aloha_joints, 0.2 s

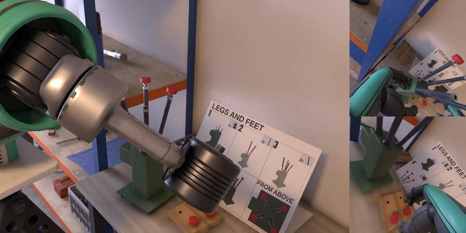R joints 38 50 -77 97 28 -37 40, 432 -162 157, -2 -4 -100, 89 45 -4, 43, tips 15 18 125, 24 76 126, 6 76 126, -10 40 66, -21 39 60. L joints -1 70 -37 116 66 -15 91, 392 160 300, 13 -94 -33, -79 -30 54, 44, tips 14 -17 124, 24 -76 125, 6 -76 125, -10 -40 66, -22 -39 59. Torso joints 437. Base. Camera -284 -741 897, 66 58 -48, 66 -75 1
[-0.015, 1.216, -0.643, 2.028, 1.159, -0.263, 1.586, 0.46, 0.014, -0.017, 0.124, 0.024, -0.076, 0.125, 0.006, -0.076, 0.125, -0.010, -0.040, 0.066, -0.022, -0.039, 0.059, 0.660, 0.874, -1.347, 1.688, 0.482, -0.654, 0.692, 0.45, 0.015, 0.018, 0.125, 0.024, 0.076, 0.126, 0.006, 0.076, 0.126, -0.010, 0.040, 0.066, -0.021, 0.039, 0.060, 0.437, 0.000, 0.000, 0.000]

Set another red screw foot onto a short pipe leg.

[-0.014, 1.215, -0.645, 2.027, 1.161, -0.262, 1.583, 0.46, 0.015, -0.017, 0.124, 0.024, -0.076, 0.125, 0.006, -0.076, 0.125, -0.010, -0.040, 0.065, -0.022, -0.039, 0.059, 0.581, 0.796, -1.314, 1.505, 0.379, -0.533, 0.774, 0.45, 0.015, 0.018, 0.125, 0.024, 0.076, 0.126, 0.006, 0.076, 0.126, -0.010, 0.040, 0.066, -0.022, 0.039, 0.059, 0.438, 0.000, 0.000, 0.000]
